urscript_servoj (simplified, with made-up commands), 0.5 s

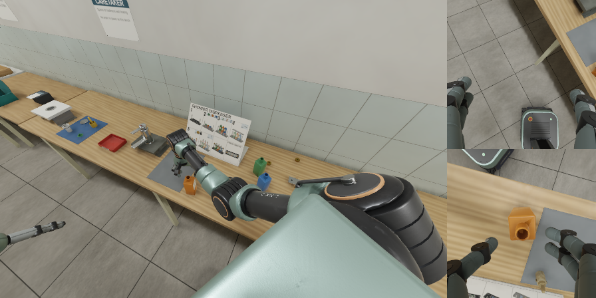R joints 37 -7 58 -6 -95 -43, 603 -171 991, 0 0 -100, 69 73 0, 63, tips 0 -41 146, 12 39 146, -12 39 147. L joints 17 29 126 35 -112 110, 501 302 1206, 42 -6 -91, -2 -100 5, 126, tips 0 75 145, 12 -74 147, -12 -74 147. Torso joints 916. Base. Head -35 47. Camera 120 -45 1677, 55 -39 -73, -58 -82 0
right: servoj([0.6387, -0.1287, 1.0201, -0.1025, -1.6592, -0.7479])
right: rq_move(128)
right: set_thumb([0.000, -0.041, 0.146])
right: set_index([0.012, 0.039, 0.146])
right: set_middle([-0.012, 0.039, 0.147])
left: servoj([0.2931, 0.5065, 2.2047, 0.6080, -1.9628, 1.9196])
left: rq_move(0)
left: set_thumb([0.000, 0.075, 0.145])
left: set_index([0.012, -0.074, 0.147])
left: set_middle([-0.012, -0.074, 0.147])
set_torso([0.916])
set_base([0.000, 0.000, 0.0000])
set_head([-0.6156, 0.8219])

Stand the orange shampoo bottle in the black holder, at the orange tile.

right: servoj([0.6446, -0.1258, 0.9470, -0.0992, -1.5924, -0.7422])
right: rq_move(127)
right: set_thumb([0.000, -0.040, 0.146])
right: set_index([0.012, 0.040, 0.146])
right: set_middle([-0.012, 0.040, 0.147])
